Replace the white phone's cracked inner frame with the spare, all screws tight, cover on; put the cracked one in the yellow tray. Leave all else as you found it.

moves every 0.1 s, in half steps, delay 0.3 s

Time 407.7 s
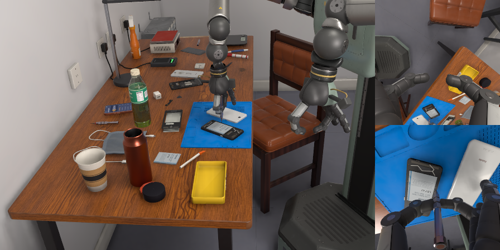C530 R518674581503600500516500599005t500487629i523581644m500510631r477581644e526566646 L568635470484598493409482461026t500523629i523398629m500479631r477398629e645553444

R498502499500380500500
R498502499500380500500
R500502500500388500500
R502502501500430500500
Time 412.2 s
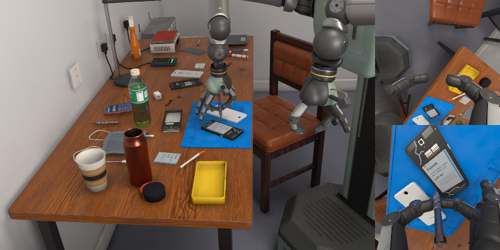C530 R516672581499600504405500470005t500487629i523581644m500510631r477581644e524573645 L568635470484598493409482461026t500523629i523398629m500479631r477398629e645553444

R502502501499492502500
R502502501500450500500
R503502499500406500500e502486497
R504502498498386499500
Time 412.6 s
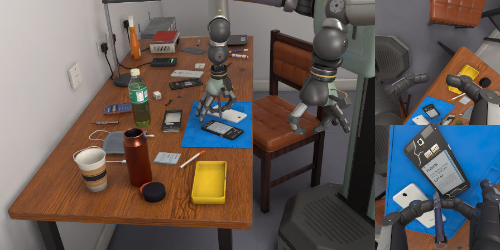C530 R516674581498600504405500469005t500487629i523581644m500510631r477581644e524574645 L568635470484598493409482461026t500523629i523398629m500479631r477398629e645553444

R505502499500382500500e503484499
R504502500500378500500
R504502500500378500500e504484500
R504502500500380500500
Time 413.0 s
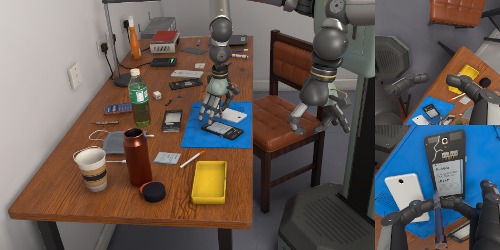C530 R517674580496600502445500417005t500487629i523581644m500510631r477581644e525571645 L568635470484598493409482461026t500523629i523398629m500479631r477398629e645553444

R506502501500382500500
R505502503501380498500e503486502
R504502505501380498500
R504502505498378499500e504484500
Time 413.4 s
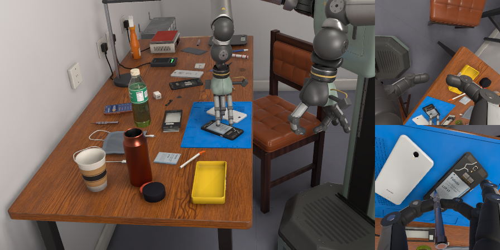C530 R518674579495600498541500409005t500487629i523581644m500510631r477581644e526567646 L568635470484598493409482461026t500523629i523398629m500479631r477398629e645553444

R504502505498380499500
R504502505500382500500
R503502507500380500500e500504504
R501502505500380500500e497514505
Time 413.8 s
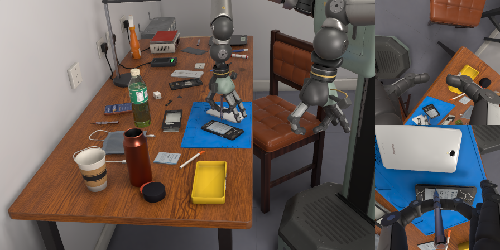C530 R518674580499600496597500475005t500487629i523581644m500510631r477581644e527564646 L568635470484598493409482461026t500523629i523398629m500479631r477398629e645553444

R500502507500382500500e496514502
R500502504498380499500e497510498
R500502504498378499500e497508493
R498502503500380500500e494516494
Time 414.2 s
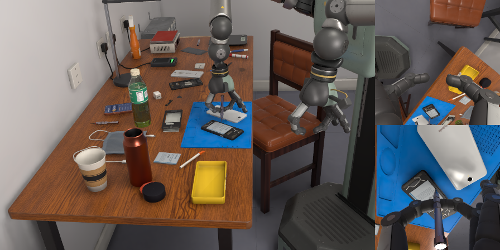C530 R519674581502600497581501559005t500487629i523581644m500510630r477581644e527565647 L568635470484598493409482461026t500523629i523398629m500479631r477398629e645553444

R498502503500380500500
R498502503500380500500
R497502501500380500500e497504486
R497502501500382500500
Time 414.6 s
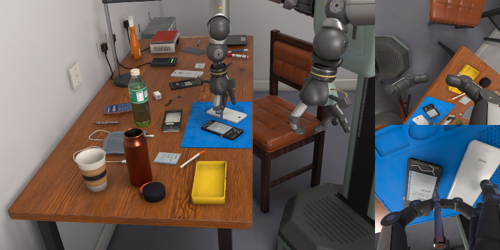C530 R518674581503600499515500599005t500487629i523581644m500510630r477581644e526566646 L568635470484598493409482461026t500523629i523398629m500479631r477398629e645553444

R497502501500380500500
R498502499500380500500
R500502500500388500500
R500502500500430500500
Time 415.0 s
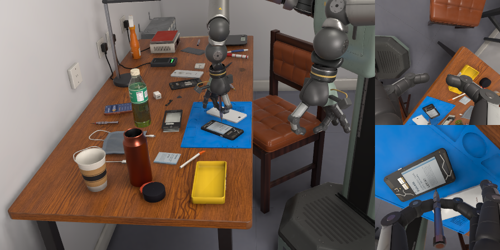C530 R517674582502600503433500574005t500487629i523581644m500510631r477581644e526565643 L568635470484598493409482461026t500523629i523398629m500479631r477398629e645553444

R502502501500474500500
R501502503
hold
R501500503t500521483m500467469
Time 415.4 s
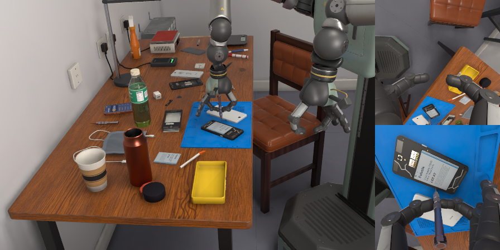C530 R517674581500600504402499518005t500487629i523581644m500510631r477581644e526562641 L568635470484598493409482461026t500523629i523398629m500479631r477398629e645553444

R502494501
R502486501500508500500
R501486503500550500500
R502492504500594500500
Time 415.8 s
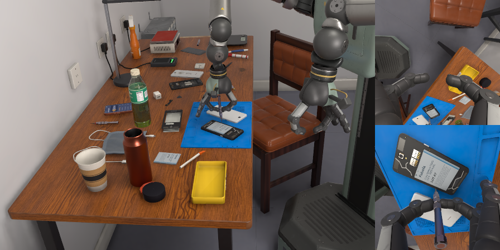C530 R517674581500600504402499518005t500487629i523581644m500510631r477581644e527562641 L568635470484598493409482461026t500523629i523398629m500479631r477398629e645553444

R504498505500614500500e495520516
R505500503500618500500
R506500501500616500500
R506500501500620500500e497520517
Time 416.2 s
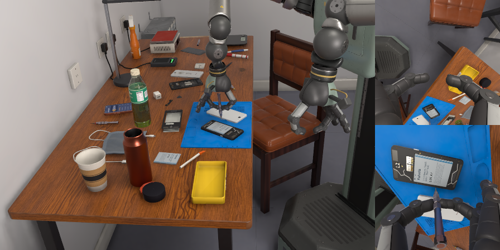C530 R517672582503600503428500570005t500487629i523581644m500510631r477581644e526564644 L568635470484598493409482461026t500523629i523398629m500479631r477398629e645553444

R506498501499618502500
R505498499500620500500
R504498498500620500500
R504500498502618501500e498516508
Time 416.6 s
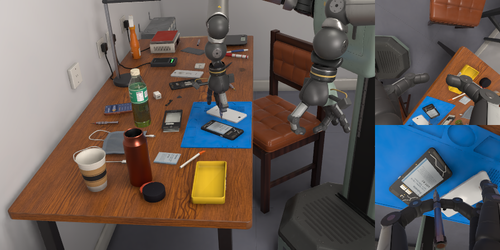C530 R518672582504600500497500600005t500487629i523581644m500510631r477581644e526569648 L568635470484598493409482461026t500523629i523398629m500479631r477398629e645553444

R504498498500618500500
R504498498500618500500
R502498497500620500500e497514501
R499500497500618500500
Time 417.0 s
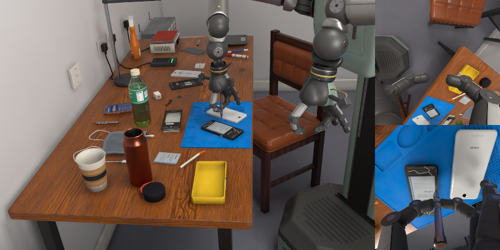C530 R518672581502600497583500556005t500487629i523581644m500510631r477581644e525573651 L568635470484598493409483461026t500523629i523398629m500479631r477398629e645553444

R499500497500620500500e498500492
R500500500500618500500e500486488
R498496499500618500500
R499498497500618500500e498496485
